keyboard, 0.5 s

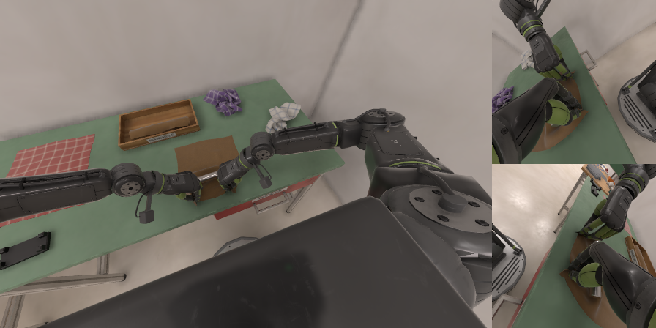R -55 563 249, -2 100 0, -97 -1 -26, 0, tips 14 45 123, 20 55 126, 2 49 126, -13 47 122, -27 49 109. L -176 547 202, 4 100 -4, -90 2 -43, 0, tips 14 -38 125, 21 -50 126, 2 -47 126, -12 -47 121, -28 -49 110. Base. Head -20 58. Camera 1429, 0 85 53, 100 0 0

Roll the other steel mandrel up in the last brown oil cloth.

R> a1 r8 w2 k1
